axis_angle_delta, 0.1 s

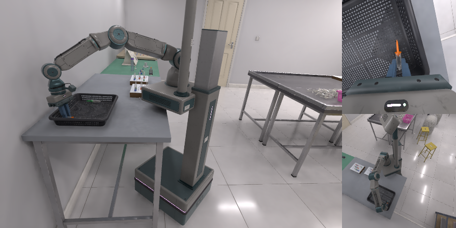R 289 610 28, -15 -7 -99, -45 90 0, 13. Base. Camera -587 969 465, 52 -74 -43, -80 -60 8

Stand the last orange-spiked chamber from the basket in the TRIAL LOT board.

position: -0.6 -1.8 2.1; rotation: 0.00 0.00 -1.00 6.5; gripper: 0.9
base: 0.0 0.0 0.0
